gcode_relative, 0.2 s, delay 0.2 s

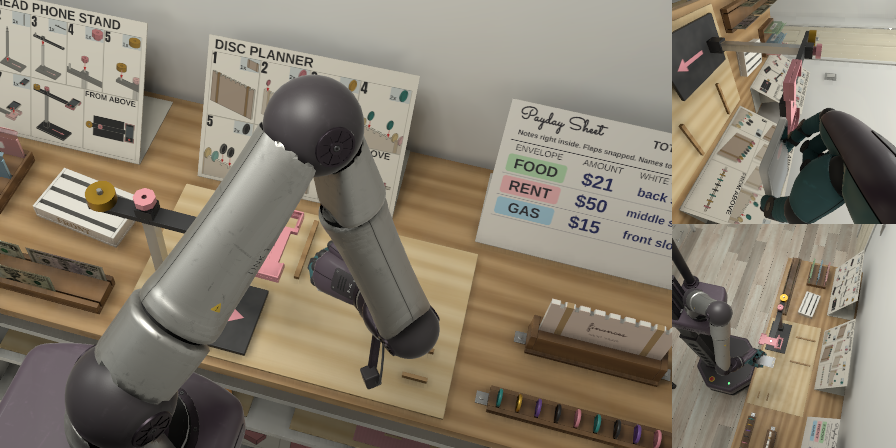R 437 -153 307, 79 4 -61, 1 100 8, 34, tips 15 13 124, 16 80 125, 6 45 63, -10 43 56, -22 42 51. Base. Camera -233 -294 1359, 57 13 -81, 27 -96 3

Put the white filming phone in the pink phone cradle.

G91 G1 X4.3 Y43.2 Z-4.6 A-1.6 B-0.6 C-0.2 S18.9
